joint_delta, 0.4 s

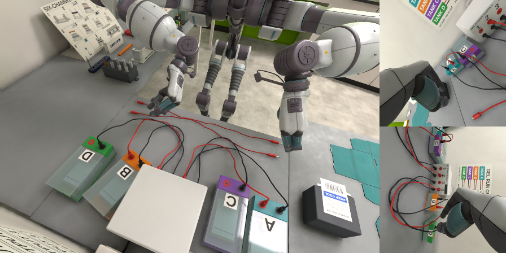R joints 143 42 -113 124 28 -81 39, 776 -163 146, 52 -64 -57, 80 60 5, 5, tips 22 40 153, 24 76 154, 9 54 93. L joints 144 55 -105 114 55 -87 59, 769 313 168, 0 39 -92, -99 -11 -5, 5, tips 21 -40 153, 24 -76 155, 8 -54 93. Torso joints 299. Base. Camera 1173 101 632, -60 -17 -78, -33 94 4

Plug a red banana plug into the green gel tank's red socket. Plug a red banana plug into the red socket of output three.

R488525490516522347585499t500500500i500500500m500500500 L495443427548406370513501t500500500i500500500m500500500 B500500500
